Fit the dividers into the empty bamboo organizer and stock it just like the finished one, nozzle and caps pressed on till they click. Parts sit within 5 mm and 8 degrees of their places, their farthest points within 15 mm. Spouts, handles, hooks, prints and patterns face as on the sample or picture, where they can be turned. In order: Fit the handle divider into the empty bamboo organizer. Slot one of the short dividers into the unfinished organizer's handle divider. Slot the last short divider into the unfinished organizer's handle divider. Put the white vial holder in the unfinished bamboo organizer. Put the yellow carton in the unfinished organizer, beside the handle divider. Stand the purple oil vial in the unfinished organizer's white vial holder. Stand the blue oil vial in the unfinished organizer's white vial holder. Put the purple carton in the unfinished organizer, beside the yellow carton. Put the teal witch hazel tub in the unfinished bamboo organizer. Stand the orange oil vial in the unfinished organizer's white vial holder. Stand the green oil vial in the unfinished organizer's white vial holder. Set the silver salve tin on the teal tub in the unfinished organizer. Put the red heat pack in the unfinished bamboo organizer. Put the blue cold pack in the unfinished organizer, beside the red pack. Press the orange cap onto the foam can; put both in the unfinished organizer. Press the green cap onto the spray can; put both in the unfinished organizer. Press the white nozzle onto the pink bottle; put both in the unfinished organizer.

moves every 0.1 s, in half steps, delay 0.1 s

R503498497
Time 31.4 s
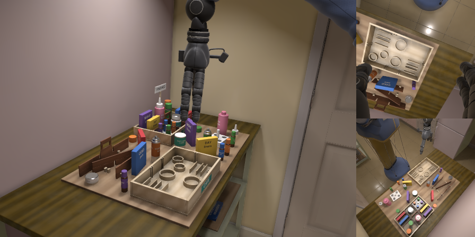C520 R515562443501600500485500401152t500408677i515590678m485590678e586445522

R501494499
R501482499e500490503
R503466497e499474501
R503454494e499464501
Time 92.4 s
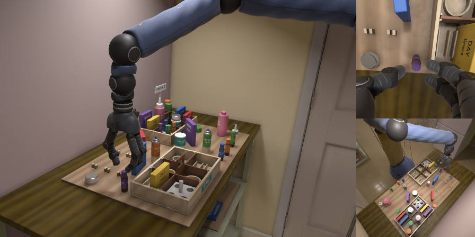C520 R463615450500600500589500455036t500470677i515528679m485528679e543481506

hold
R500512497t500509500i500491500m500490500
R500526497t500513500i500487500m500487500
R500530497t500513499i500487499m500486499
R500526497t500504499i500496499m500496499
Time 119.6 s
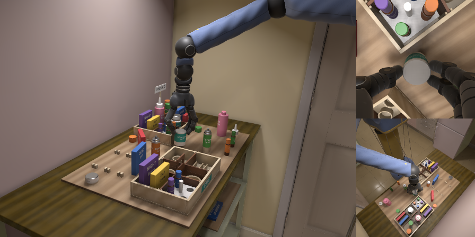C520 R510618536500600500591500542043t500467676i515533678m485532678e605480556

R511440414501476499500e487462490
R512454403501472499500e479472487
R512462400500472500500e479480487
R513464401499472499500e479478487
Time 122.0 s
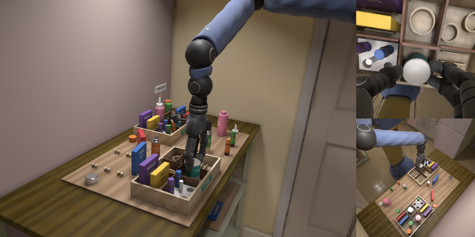C520 R520617461500600500536500593043t500467676i515533678m485532678e574477538

R503516497
R501518499
R501516499
R500514497
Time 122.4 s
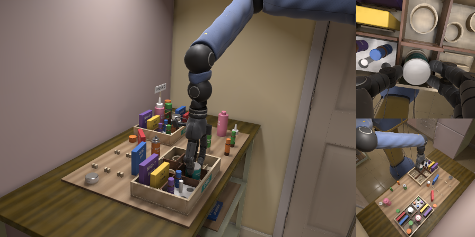C520 R521622461500600500535500594043t500467676i515533678m485532678e573480538

hold
hold
Rt500507498i500494499m500494499
Rt500503500i500498500m500498500
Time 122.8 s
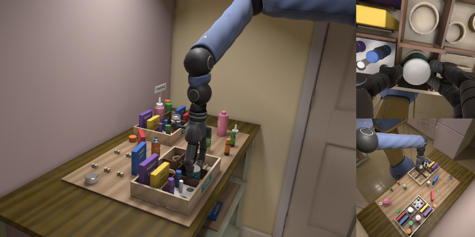C520 R521623461500600500535500594046t500466677i515534678m485533678e573481538

Rt500499500i500501500m500501500
Rt500498500i500502500m500502500
R501488499t500497500i500503500m500503500
R500476497t500496500i500504500m500504500
R501470496t500494500i500505500m500505500
R501474496
R500482497t500497500
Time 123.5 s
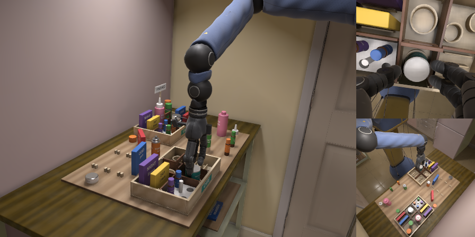C520 R521619461500600500535500594055t500461677i515538678m485538678e574478538

hold
hold
hold
hold
R511486509t500504500i500496500m500496500e515488510
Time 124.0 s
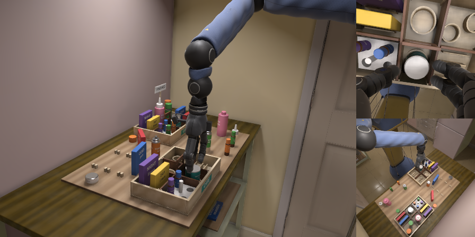C520 R520618461500600500535500594058t500459677i515539678m485539678e574478538

R521476524t500507500i500494500m500494500
R535474547t500504500i500497500m500497500
R548478570t500503500i500497500m500497500
R558484583t500505500i500495500m500495500e592488553
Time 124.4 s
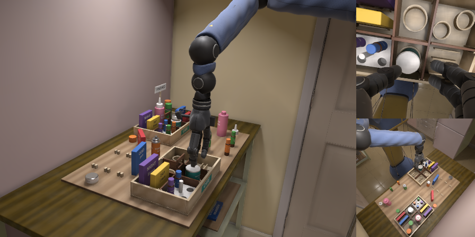C520 R526614469500600500535500594049t500464677i515535678m485535678e586474546

R559490587
R558490586t500505500i500495500m500495500
R559492587t500503499
R559492587t500507498i500495499m500495499e608500540
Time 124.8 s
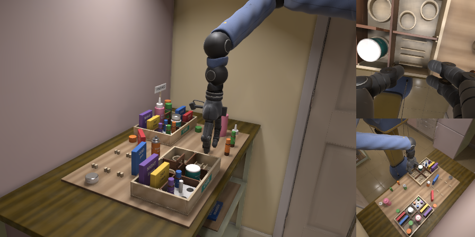C520 R539612489499600500535501594038t500469677i515530678m485530678e609473557

R562494587t500501500i500499500m500499500e607500533
R562496587t500499501e610506530
R561500586e610516527
R555504580e610546525
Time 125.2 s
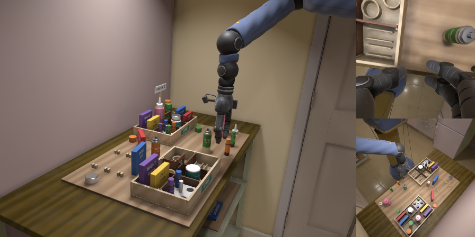C520 R551611507499600500535501594034t500472676i515528678m485528678e628473562

R551510573501500499500e607568522
R537516553e573552513
R521516530
R506508509
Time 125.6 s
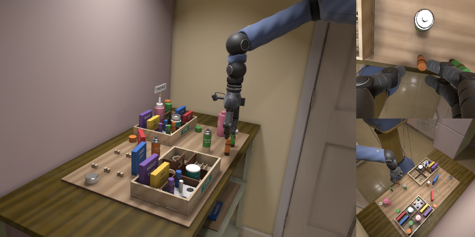C520 R561614523500600499535501594035t500470677i515528678m485528678e649483566

R501500499
hold
hold
R500512497t500505500i500496500m500496500
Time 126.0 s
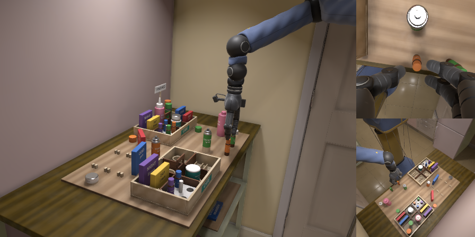C520 R562615525500600500535500594035t500470677i515528678m485528678e651483567

R499528496t500512500i500488500m500488500
R499532496t500512500i500488500
R501528496t500508500i500488500m500489500
R501514496t500504499i500497499m500498499
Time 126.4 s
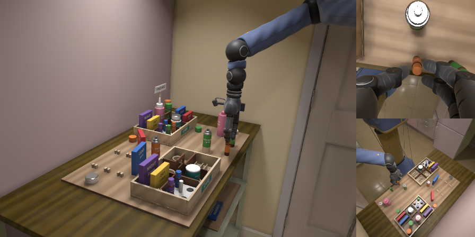C520 R562622524500600500535500594015t500481677i515518678m485518678e648487567

Rt500503500i500497500m500497500
Rt500503499i500498499m500498499
Rt500506498i500495499m500495499
Rt500509496i500492497m500493497
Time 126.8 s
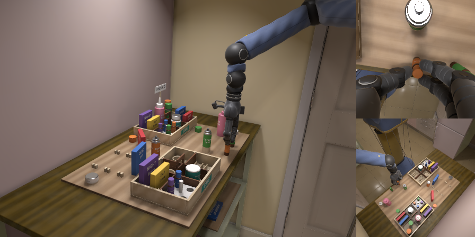C520 R562623524500600500535500594010t500484677i515515678m485516678e648487567

hold
Rt500509497m500494498
Rt500508497
R500494497
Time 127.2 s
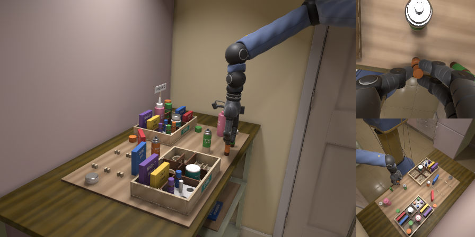C520 R562623524500600500535500594006t500485676i515514678m485513677e648487567

R500478497i500492497
R500460494
R492440480
R478428460e480468497
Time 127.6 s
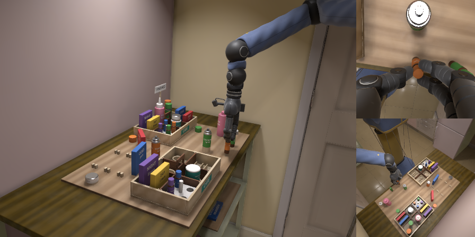C520 R562617524500600500535500594006t500486676i515514678m485513677e649484567

R467438434e444466491
R455456416501500499500e418474487
R449472407e401482481
R448480403501500499500
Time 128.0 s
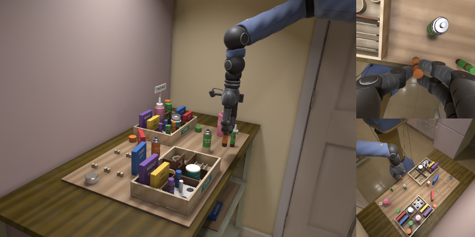C520 R555607511500600501535500594006t500486676i515514678m485513677e638479565

R451482403
R452482404
R451484406501500501500e396488461
R449484404e396486456
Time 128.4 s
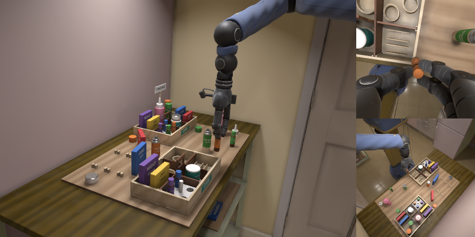C520 R544603491501600502535498594006t500486676i515514678m485513677e614476559

R448484403e400490452
R451484403501500499500
R452484404
R451488403501498501500
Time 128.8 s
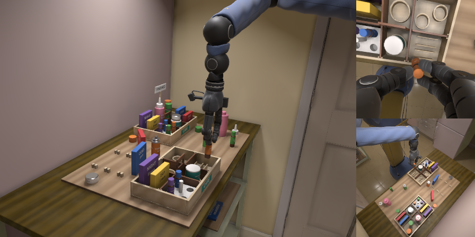C520 R532600470501600503535497594006t500486676i515514678m485513677e589472547

R451496406e411502433
R452512410
R463538427500500500500
R475558449
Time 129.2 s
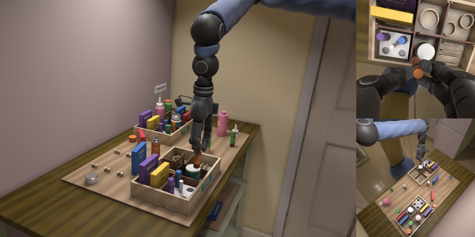C520 R520601448501600504534496594006t500486676i515514678m485513677e565475530

R488554473
R497538489
R501518496
hold
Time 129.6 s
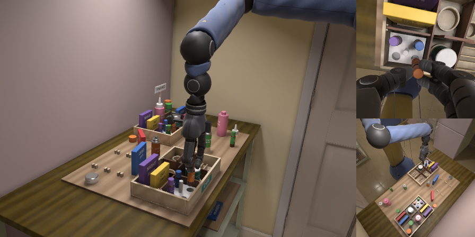C520 R518612443501600504534495594006t500486676i515514678m485513677e560482526

hold
R501504496501502499500
R500514494
R501522496
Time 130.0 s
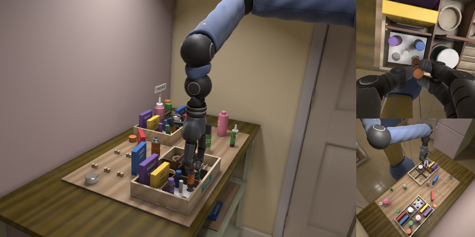C520 R518613442502600505535495594006t500486676i515514678m485513677e559483526

R501526499
R501526499e496518496
R501524496
R501512496
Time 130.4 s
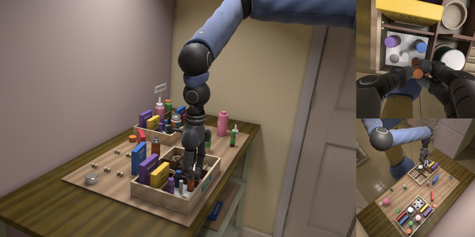C520 R518619442502600505535495594006t500486676i515514678m485513677e559486525

hold
R501500499
hold
R501500499501500499500t500505498i500494498m500497499
R501498499t500502499i500498499m500499499
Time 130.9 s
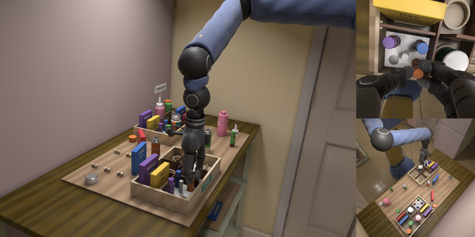C520 R518621442502600505535495594005t500486676i515514678m485513677e558487525

Rt500499500i500501500m500501500
Rt500498500i500502500m500502500
R501496496t500497500i500503500m500504500
R501482496t500496500i500505500m500505500
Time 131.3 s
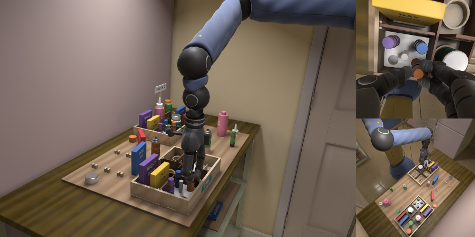C520 R518621443502600505535494594009t500484676i515516678m485514677e558487525

R503466500500502500500t500488500i500514500m500514500
R511454520500510500500t500488501i500511501m500512501
R525454543501520501500
R536466563501528501500i500503500
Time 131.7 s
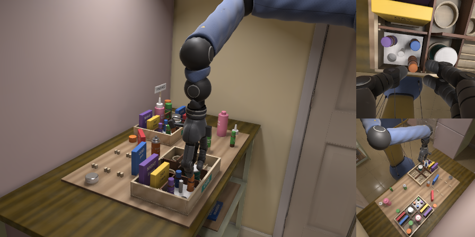C520 R520612447502600505542494591034t500472677i515528678m485527678e564481530

R541482574500532500500e575490564
R544492577500534500500e580496562
R542494579500534500500e582500559
R542496579500534500500e585502557
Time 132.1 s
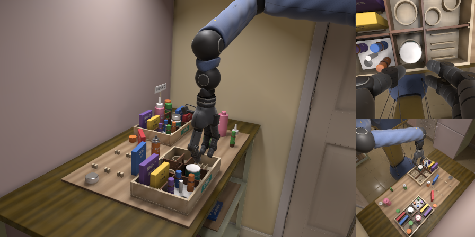C520 R529610465502600504564495577036t500470677i515529678m485528678e581480543

R543496576501534501500
R544498577501534501500
R542498579501534501500
R542498579501536501500e595508544
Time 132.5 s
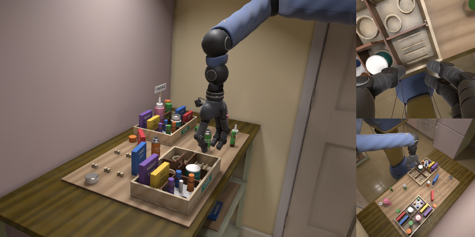C520 R539610483502600504582496558036t500470677i515529678m485528678e601481554

R544498577500536500500e591502537
R544498577500534500500
R541498577501534501500
R544500577501534501500
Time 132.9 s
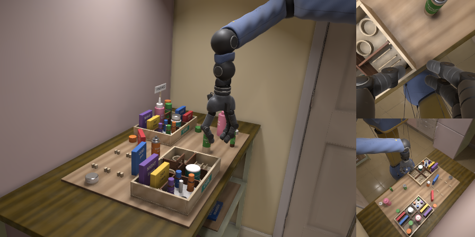C520 R548610501502600503594497534036t500470677i515529678m485528678e622482562

R544498577500534503500
R544498577499534501500e599506519
R542498579500534500500e587504513
R541496577501534501500e588508510
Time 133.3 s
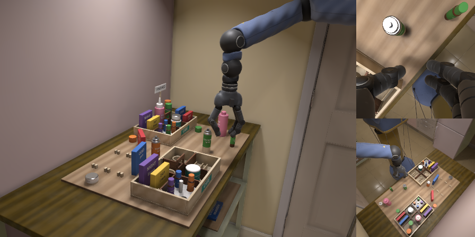C520 R557610519502600501600498508036t500470677i515529678m485528678e643483566

R543498576501534501500e585512507
R544502577500534500500e586514506
R544506577499534501500e582514501
R541508571500532503500
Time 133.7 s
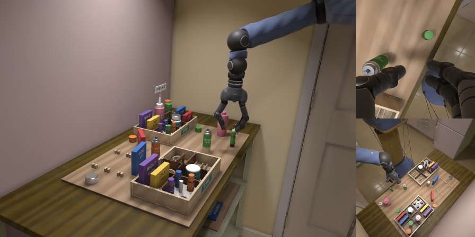C520 R567611536501600500598499482036t500470677i515529678m485528678e662486567

R534510564501530501500
R525514546500520500500
R515516524500512500500
R507510510
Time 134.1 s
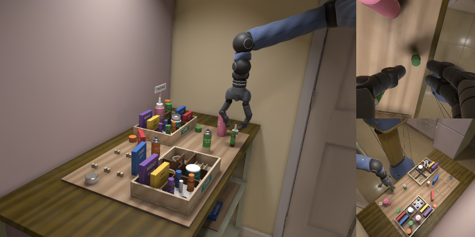C520 R572614547500600499594499467036t500470677i515529678m485528678e670488567

hold
hold
hold
R500512497t500509500i500492500m500492500
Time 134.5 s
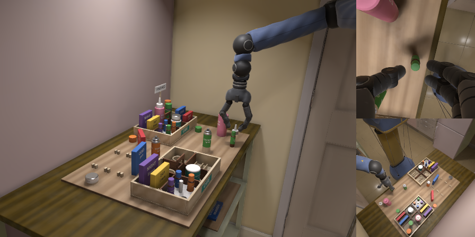C520 R573615548500600499594499465036t500470677i515529678m485528678e671489567

R497530500t500513500i500488500m500488500
R497534500t500513500i500488500m500488500
R499528499t500506500i500490500m500495500
R500514497t500504500i500495500m500495500
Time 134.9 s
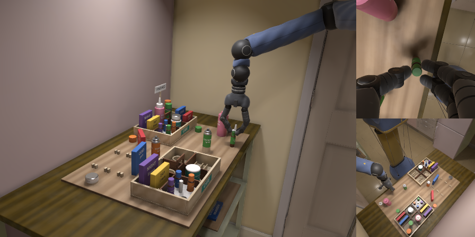C520 R572622548501600499594499465011t500483677i515517678m485517678e668491567

Rt500503499i500499499m500498499
R503496497t500507497i500498498m500495498
Rt500510496i500495498m500493498
Rt500508497m500494498
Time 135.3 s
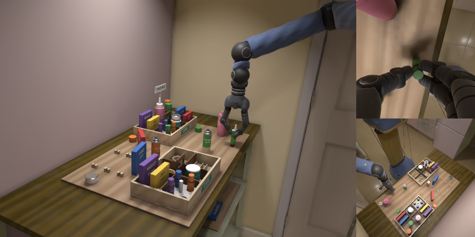C520 R572623548500600499594499465008t500485676i515515677m485516678e668491567

Rt500505498i500497499
hold
Ri500497499
R501492496t500506498m500493498
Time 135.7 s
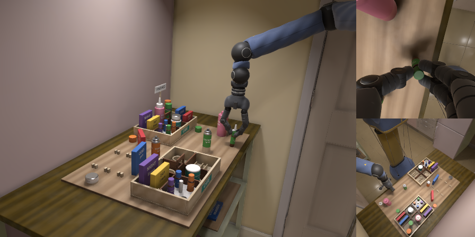C520 R572623548500600499594499465007t500486676i515514677m485516678e668491567

R500478494
R496460487
R484446466501496499500i500496499e484476501
R470442440501492499500
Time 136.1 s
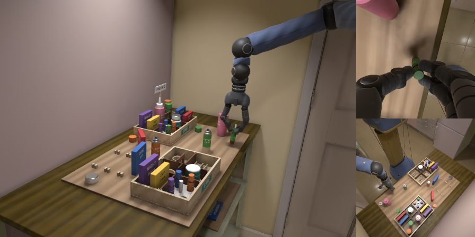C520 R571618546500600500594500466006t500486676i515514677m485516678e669490567

R458450419500488497500
R452466407500486497500t500508497m500492497
R448476403499486499500i500495498e412486496
R449480402499488499500t500509496m500491496e411480494
